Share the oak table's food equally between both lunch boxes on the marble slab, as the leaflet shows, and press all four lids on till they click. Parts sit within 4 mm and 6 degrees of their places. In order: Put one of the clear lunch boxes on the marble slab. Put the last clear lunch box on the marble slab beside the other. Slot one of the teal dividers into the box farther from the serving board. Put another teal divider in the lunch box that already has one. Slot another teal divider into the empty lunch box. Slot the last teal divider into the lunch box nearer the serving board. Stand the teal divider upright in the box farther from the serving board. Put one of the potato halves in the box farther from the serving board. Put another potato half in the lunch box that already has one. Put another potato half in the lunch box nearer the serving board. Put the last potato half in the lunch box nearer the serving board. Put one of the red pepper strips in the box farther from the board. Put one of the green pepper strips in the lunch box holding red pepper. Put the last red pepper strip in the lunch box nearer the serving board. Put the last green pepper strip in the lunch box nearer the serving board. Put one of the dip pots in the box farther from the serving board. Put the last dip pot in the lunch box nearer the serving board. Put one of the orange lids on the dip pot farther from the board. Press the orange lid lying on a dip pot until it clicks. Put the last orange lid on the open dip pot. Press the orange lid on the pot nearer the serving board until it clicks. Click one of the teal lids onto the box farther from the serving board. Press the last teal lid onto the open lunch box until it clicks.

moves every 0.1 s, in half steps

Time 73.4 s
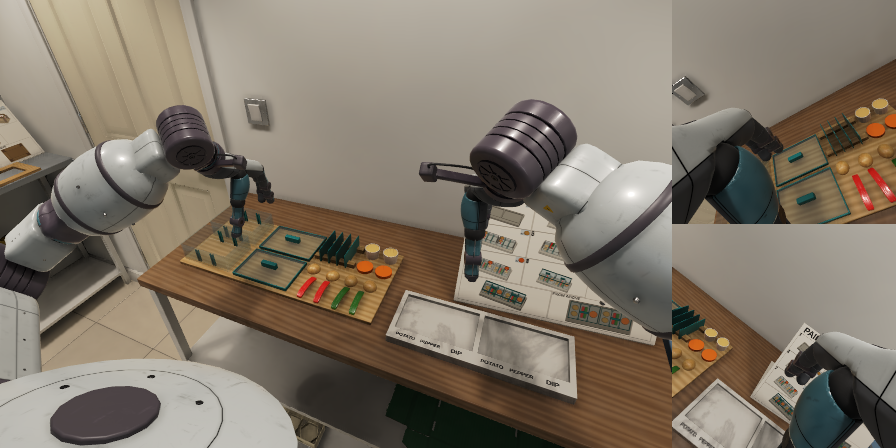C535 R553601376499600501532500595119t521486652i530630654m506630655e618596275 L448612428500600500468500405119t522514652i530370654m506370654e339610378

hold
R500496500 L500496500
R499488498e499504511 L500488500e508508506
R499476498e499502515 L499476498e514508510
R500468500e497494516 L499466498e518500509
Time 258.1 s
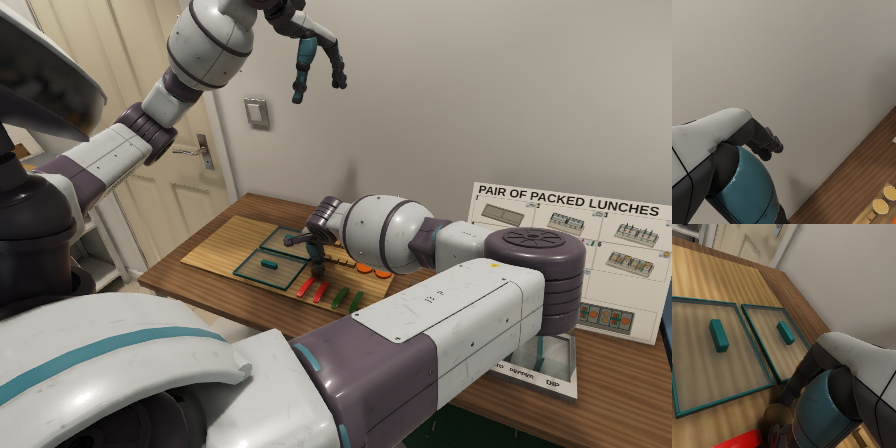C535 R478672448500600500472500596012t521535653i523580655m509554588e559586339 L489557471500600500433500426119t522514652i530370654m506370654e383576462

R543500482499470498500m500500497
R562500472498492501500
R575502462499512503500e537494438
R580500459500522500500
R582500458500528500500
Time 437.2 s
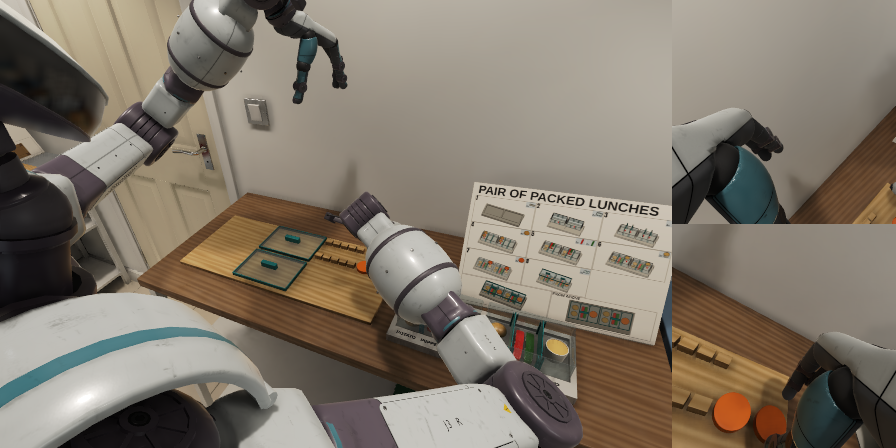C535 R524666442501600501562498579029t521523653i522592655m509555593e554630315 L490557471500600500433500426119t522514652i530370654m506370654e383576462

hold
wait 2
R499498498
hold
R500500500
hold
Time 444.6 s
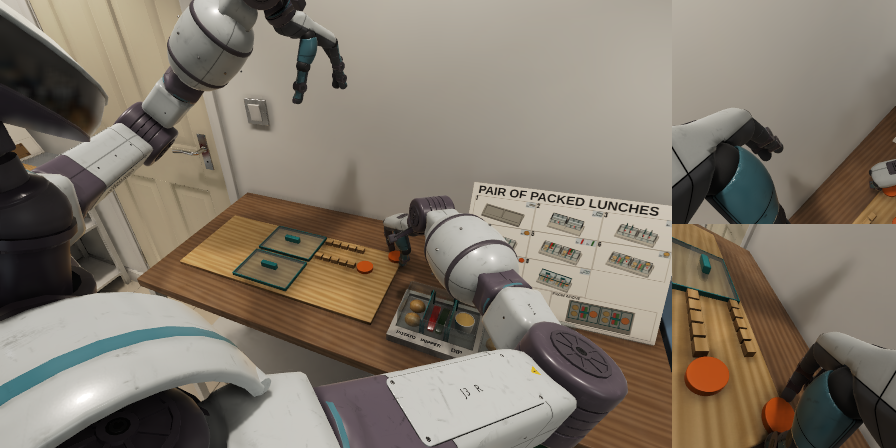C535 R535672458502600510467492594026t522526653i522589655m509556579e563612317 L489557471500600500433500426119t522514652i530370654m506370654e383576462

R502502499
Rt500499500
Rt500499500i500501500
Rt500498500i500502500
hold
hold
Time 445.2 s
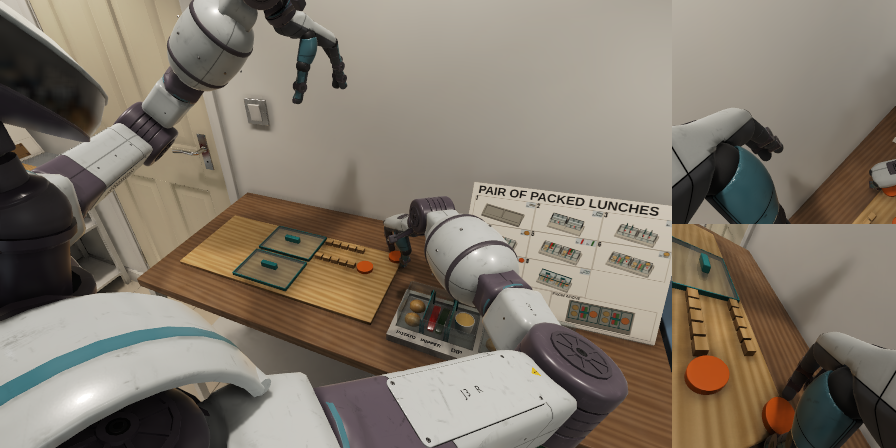C535 R535673458502600510467491594029t521523653i522591655m509556579e563613317 L489557471500600500433500426119t522514652i530370654m506370654e383576462

R498500501493500497500m500499506
R496502505488502491500t500501500i500501500m500498509
Rm500499511
R498502501496500498500m500500508
Rm500501505
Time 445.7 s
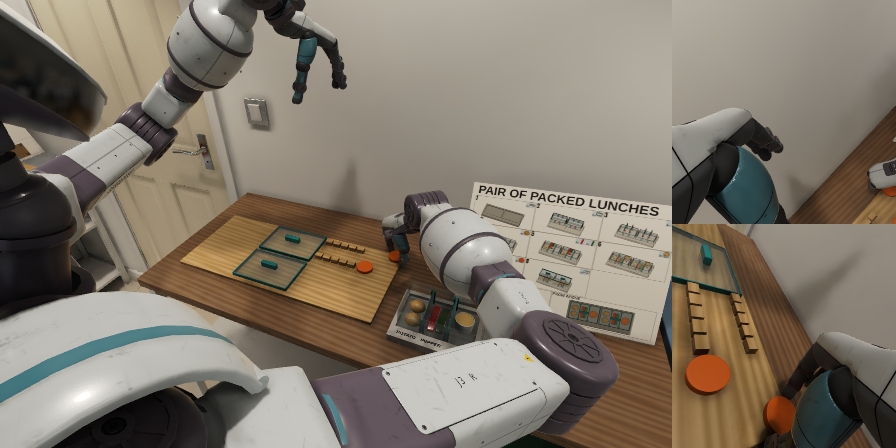C535 R535673458506600504467498595029t521524653i522592655m509554591e562611320 L489558471500600500433500426119t522514652i530370654m506370654e383576462

hold
hold
R498500501t500504500i500497500m500500501
Rt500505500i500495500
Rt500505500
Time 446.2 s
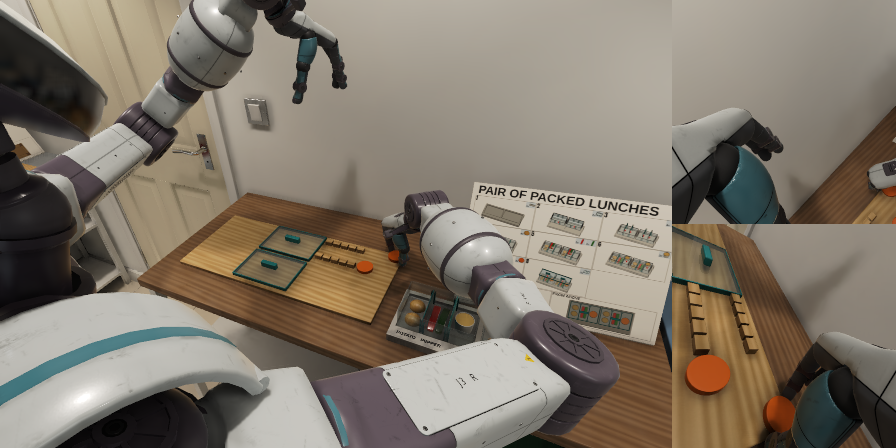C535 R535673458506600504467498594026t521526654i522590655m509554592e562611321 L489557471500600500433500426119t522514652i530370654m506370654e383576462

Rt500501500i500499500
Rt501505499i501496499m500500499
Rt501507499i501493499m500499496
hold
Rt501507499m500500496
Rt501508499i501493499m500500496
Rm500500496
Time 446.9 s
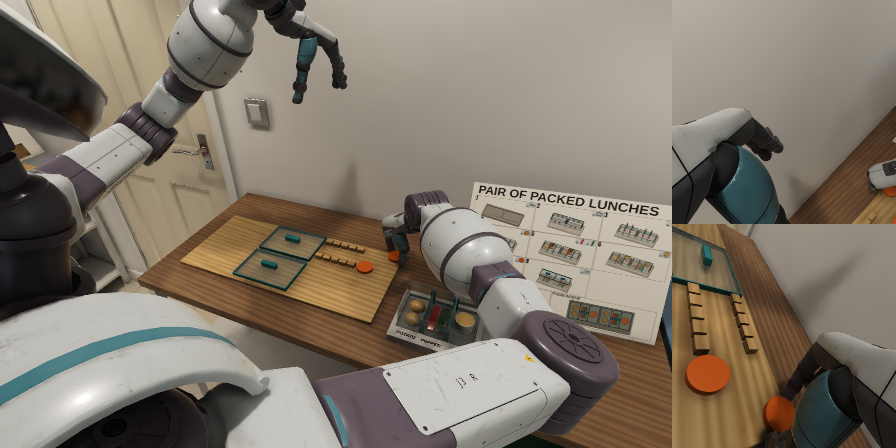C535 R535673458506600504467498594024t521527653i522589655m509554587e562611321 L489557471500600500433500426119t522514652i530370654m506370654e383576462

Rm500500496
R500482500
R502450499m500500496
R505420490
R512410474e528454476
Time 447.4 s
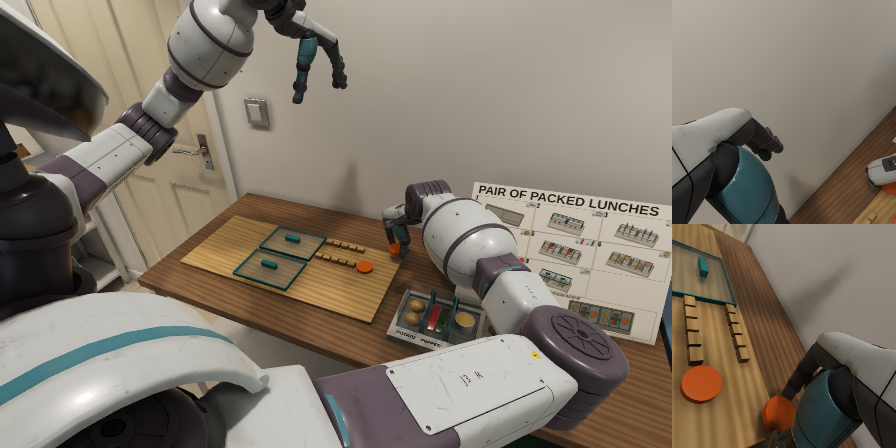C535 R535664458506600504467498594024t522527653i522589655m509554582e564607320 L489557471500600500433500426119t522514652i530370654m506370654e383576462

R522422452m500501498e534456456
R532438432498502501500
R538464416
R544482411500502500500m500501499
R544494406500502500500
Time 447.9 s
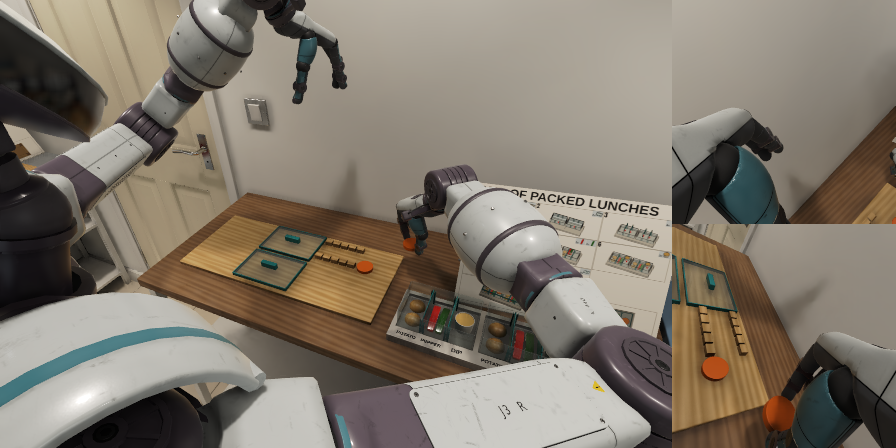C535 R542650442506600504468498595024t522527653i522589655m509555580e573600302 L489557471500600500433500426119t522514652i530370654m506370654e383576462

R544500406498504501500e524488404
R545500408
R548502408498504501500
R550502409498506501500
R554502412498508501500
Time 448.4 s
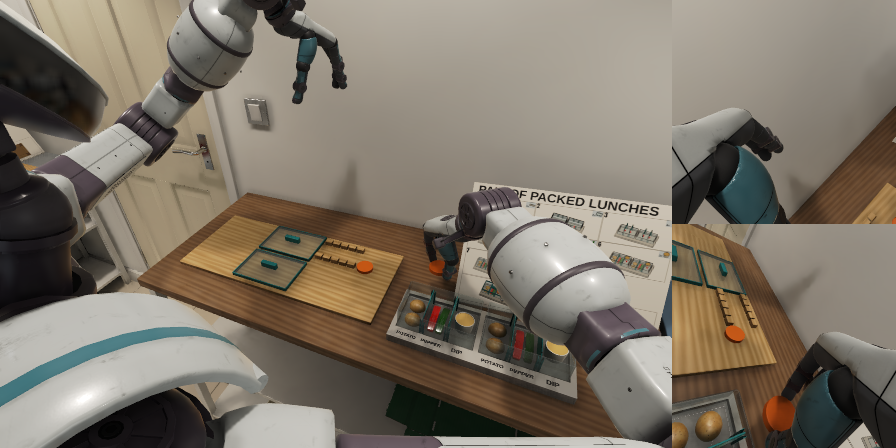C535 R556650416507600504472498596025t522527653i522589655m509556579e577598276 L489557471500600500433500426119t522514652i530370654m506370654e383576462

R558500414498510501500e504480409
R563502418498512501500e500478411
R568500422500516500500e496480416
R570502426500518500500e493482422
R573500431500520500500e493482430
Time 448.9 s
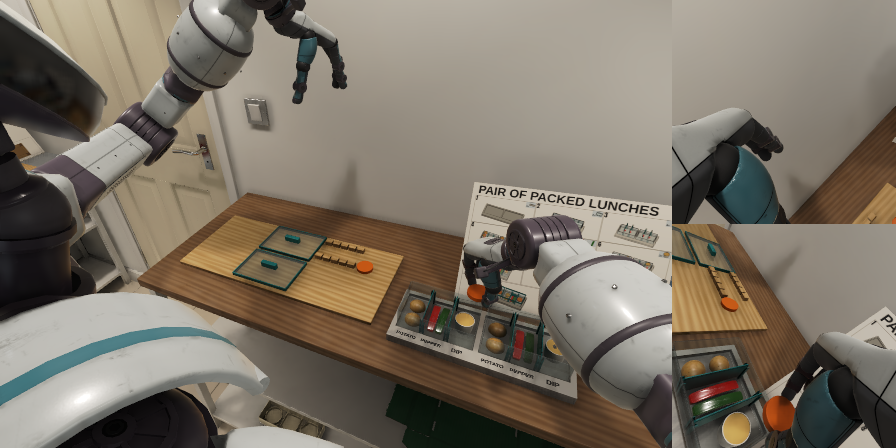C535 R571650396507600504483497598025t522527653i522589655m509556579e577593253 L489557471500600500433500426119t522514652i530370654m506370654e383576462

R579500437498522501500e492482437
R582502439497526499500e491482442
R584498442499528498500
R584502445499528498500
R584510445499526498500
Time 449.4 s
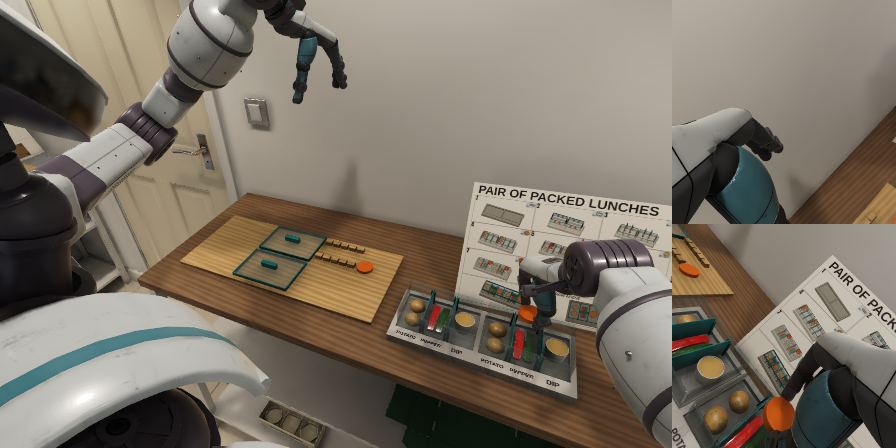C535 R594650378508600501508498600025t522527653i522589655m509556579e575589239 L489557471500600500433500426119t522514652i530370654m506370654e383576462

R571522455501522497500
R549540468501516497500
R523542484
R509522495499502498500
hold
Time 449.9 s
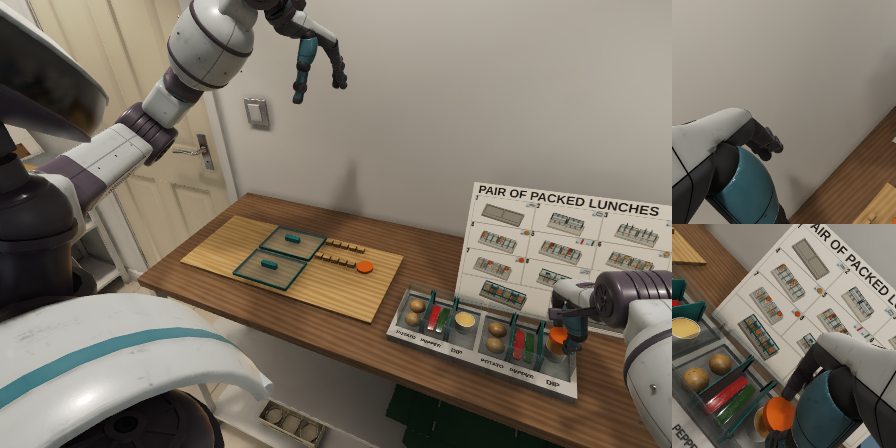C535 R605657371509600500519498598025t522527653i522589655m509556579e573590234 L490557471500600500433500426119t522514652i530370654m506370654e383576462

hold
hold
R500518500500502500500
R500534500
R498538501
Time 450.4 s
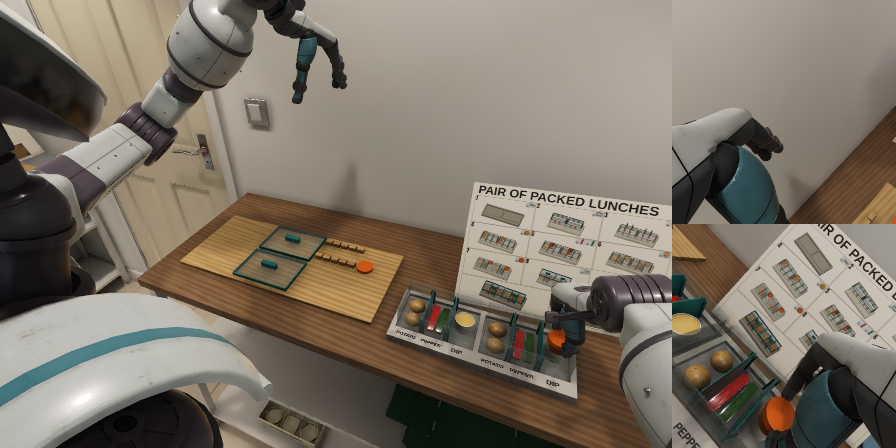C535 R605661371509600500520498598025t522527653i522589655m509556579e573591234 L489557471500600500433500426119t522514652i530370654m506370654e383576462

R498526501502500499500
R497520499e499498498
R498514497t500505499i500495499
Rt500502500i500498500
Rt500499500i500501500
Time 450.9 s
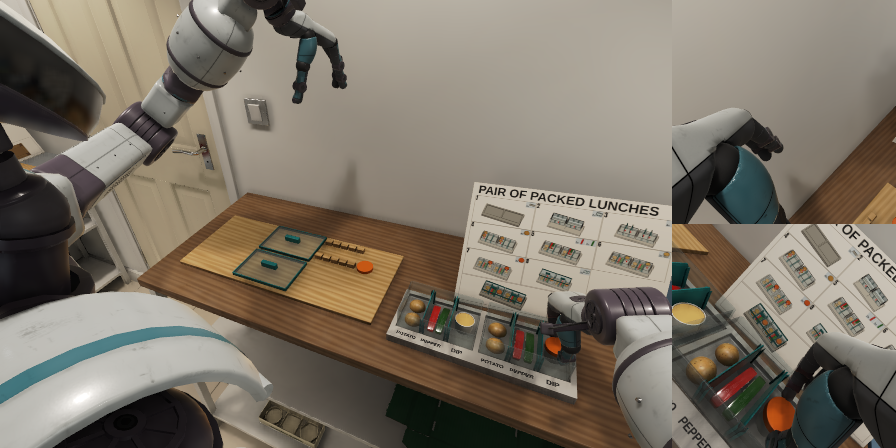C535 R605665371509600501520497598025t521527653i522590655m509556579e573591234 L489557471500600500433500426119t522514652i530370654m506370654e383576462

R500502500
Rt500499500i500501500
Rt501498500
Rt501496500i500503500
Rt501495500
